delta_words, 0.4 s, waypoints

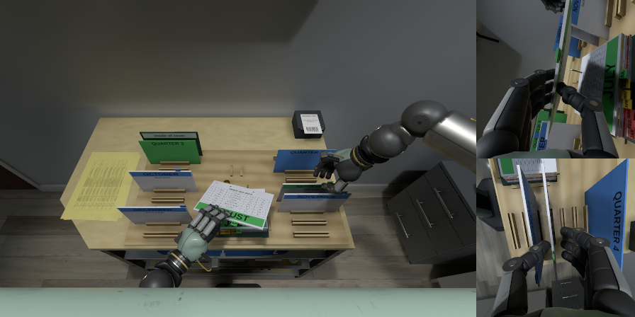R 272 617 349, -29 95 11, 3 -11 99, 16, tips 0 -18 145, 23 16 147, 0 16 147, -23 16 147. L -51 621 237, 60 10 80, 13 97 -21, 0, tips 0 9 143, 23 -6 146, 0 -6 146, -23 -6 145. Base. Head 0 55. Camera 793, 0 82 57, 100 0 0

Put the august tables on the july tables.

R right 0 open 1t500500500i500501500m500500500r500500500 L right 21 down 40 away 10 tipaway 16 ccw 16 tipleft 4t500472483i500517491m500518491r500515492 B500500500
